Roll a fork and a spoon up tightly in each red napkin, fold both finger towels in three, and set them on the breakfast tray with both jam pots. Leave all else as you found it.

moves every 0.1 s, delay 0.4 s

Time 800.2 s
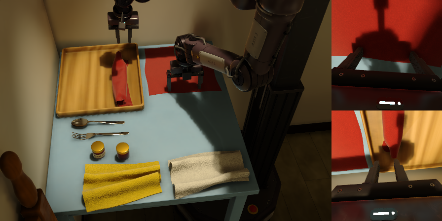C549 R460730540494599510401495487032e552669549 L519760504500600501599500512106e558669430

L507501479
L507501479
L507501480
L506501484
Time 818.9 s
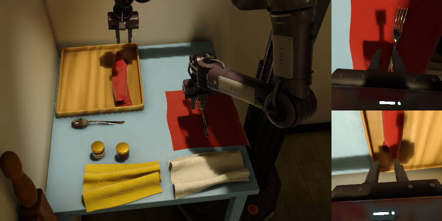C549 R460730539494599510401495487032e552669549 L529747469498600508599500517024e574661394

L469496497499483500500
L472497498500485500500
L475498498500485501500
L476499498499485501500
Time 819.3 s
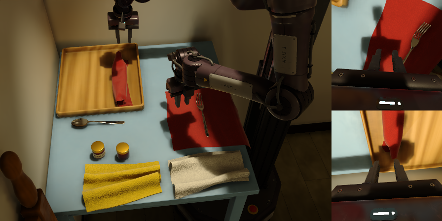C549 R460730539494599510401495487032e552669549 L515742468497600507592500539024e576665404

L478499498499486501500
L479499497500486501500
L480499498500485501500
L480500498500485501500
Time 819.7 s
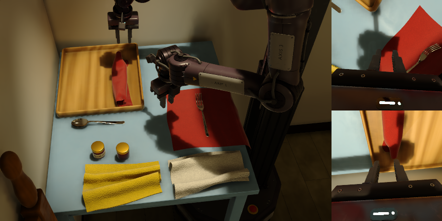C549 R460730540494599510401495487032e552669549 L500740467495600505577500563024e572667413

L480499498500486501500
L480499498500486501500
L479499498500486501500
L478499497500487501500
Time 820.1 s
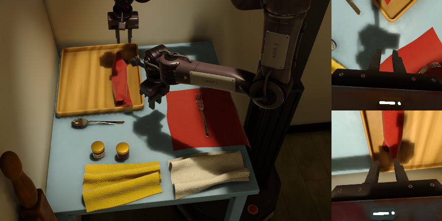C549 R460730540494599510401495487032e552669549 L490740466494600503561501579024e567669417

L477499498500487501500
L476499497499487501500
L475499497499488501500
L473501496500488501500
